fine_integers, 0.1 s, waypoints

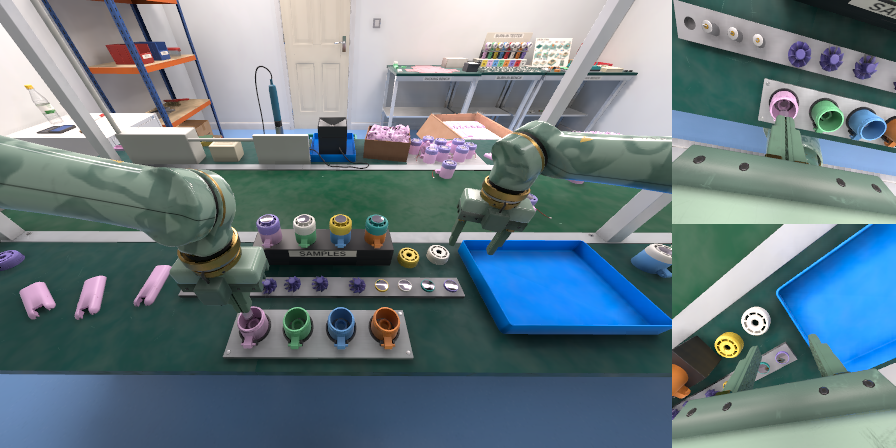R 568 -298 94, -1 0 -100, -34 -94 0, 66. L 422 159 101, -1 0 -100, 0 -100 0, 1. Base. Head 0 42. Camera 231 0 456, 74 0 -67, 0 -100 0
56778,-29805,9400,-30933,5419,138,6639,42225,15862,10057,31375,-31,-115,92,0,0,0,12,7336

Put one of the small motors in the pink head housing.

56703,-29821,9413,-30975,5534,181,6639,42228,15867,8051,31380,-214,-98,0,-16,-1,-1,174,7324
